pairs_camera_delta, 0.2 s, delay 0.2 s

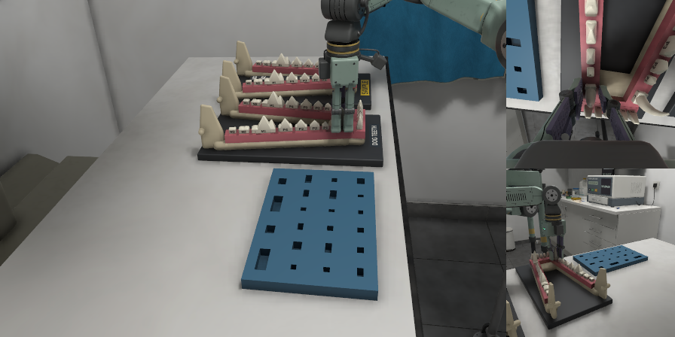R 188 -104 1036, 7 85 52, 5 -52 85, 28. Camera 538, -7 -85 -52

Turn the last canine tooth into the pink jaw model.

position x=-1 y=-17 z=-10
